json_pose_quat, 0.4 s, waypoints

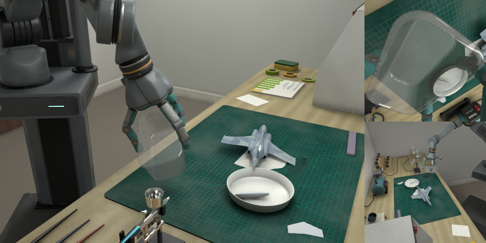R 510 436 116, -6 35 -93, 1 94 35, 99, tips 0 -66 145, 44 29 147, -45 30 147. Camera 1150 417 438, -91 7 -41, 7 100 0
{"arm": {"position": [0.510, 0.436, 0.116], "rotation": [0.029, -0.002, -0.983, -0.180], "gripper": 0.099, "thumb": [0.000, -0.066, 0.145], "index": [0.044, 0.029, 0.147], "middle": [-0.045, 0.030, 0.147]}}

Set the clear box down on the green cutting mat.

{"arm": {"position": [0.504, 0.422, 0.091], "rotation": [-0.063, 0.097, -0.991, -0.074], "gripper": 0.084, "thumb": [0.000, -0.051, 0.147], "index": [0.040, 0.016, 0.147], "middle": [-0.038, 0.016, 0.146]}}
